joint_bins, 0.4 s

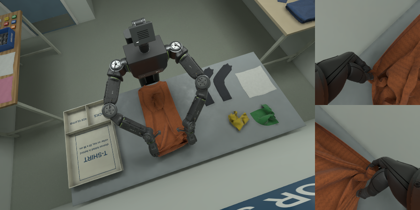R joints 86 30 -111 79 51 -47 72, 648 -144 52, 1 0 -100, 100 -1 1, 60, tips 12 3 105, 18 76 105, 4 76 105, -11 76 102, -23 77 91. L joints 88 21 -118 68 59 -42 71, 673 115 44, 2 0 -100, -100 1 -2, 0, tips 13 -31 105, 18 -43 106, 3 -42 107, -11 -39 103, -23 -40 92. Torso joints 713. Base. Camera 735 -80 1187, -35 5 -93, 31 95 -7

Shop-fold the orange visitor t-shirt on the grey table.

124 125 128 121 128 131 125 191 128 128 128 129 127 128 127 128 128 128 127 128 128 128 128 124 125 129 121 131 130 123 0 128 128 128 128 128 128 128 128 128 128 128 128 128 128 128 128 128 128 128
